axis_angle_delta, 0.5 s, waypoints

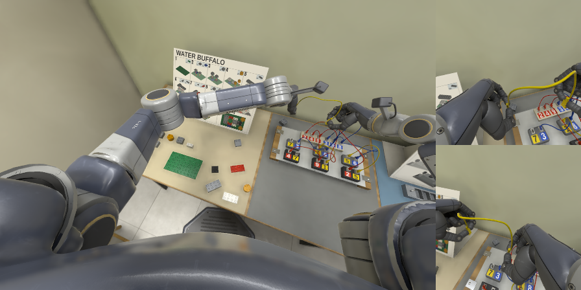R 486 -366 227, 17 50 -85, 96 -28 3, 1, tips 17 34 106, 19 55 108, 6 45 63, -10 43 56, -22 42 51. L 540 -257 227, 0 -49 -87, -98 18 -10, 0, tips 18 -34 106, 19 -55 108, 7 -45 63, -10 -42 56, -22 -41 51. Base. Camera 98 -2 672, 49 5 -87, 9 -100 -1

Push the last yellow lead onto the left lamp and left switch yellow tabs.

right position: 0.2 0.5 0.1; rotation: -0.93 0.27 0.26 0.3; gripper: 0.0; thumb: 0.1 0.7 -0.3; index: 0.1 -0.8 -0.4; middle: 0.0 -0.1 0.0; ring: 0.0 0.0 0.0; little: 0.0 0.0 0.0
left position: 0.2 0.5 0.0; rotation: -0.93 0.29 0.22 0.3; gripper: 0.0; thumb: 0.1 -0.5 -0.2; index: 0.1 0.5 -0.2; middle: 0.0 0.0 0.0; ring: 0.0 0.0 0.0; little: 0.1 0.0 0.0
base: -1.5 -3.9 -3.2
